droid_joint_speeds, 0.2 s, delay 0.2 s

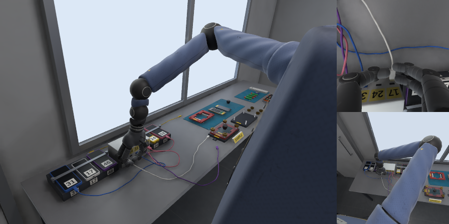R joints 98 29 -119 113 -55 -8 84, 682 -50 51, 9 15 -99, 5 99 15, 6, tips 0 -17 159, 15 8 161, -15 15 160. Torso joints 741. Base. Camera 39 439 707, 59 -68 -44, -74 -67 4

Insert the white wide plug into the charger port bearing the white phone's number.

[0.00, -0.03, 0.02, -0.11, -0.04, 0.17, -0.04, 1.00, 0.000, 0.000, 0.000, 0.000, 0.000, 0.000, 0.000, 0.000, 0.000, 0.000, 0.000, 0.000, 0.00]
